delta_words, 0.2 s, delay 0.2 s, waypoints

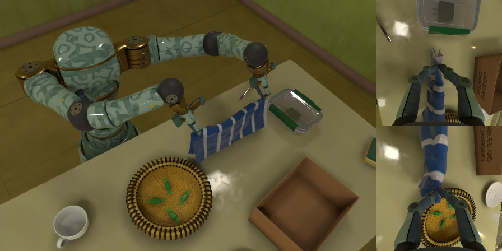R 52 741 520, 44 89 -10, 53 -34 -78, 0, tips 0 -6 98, 0 4 99. L 266 740 666, 34 94 -4, 55 -24 -80, 0, tips 0 5 98, 0 -5 98. Camera 902, 3 81 59, 100 -4 0

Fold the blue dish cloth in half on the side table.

R left 32 down 49 away 46 tipaway 4 tipleft 4t500521487i500471480 L left 32 down 50 away 46 tipaway 4 tipleft 4t500481489i500526483
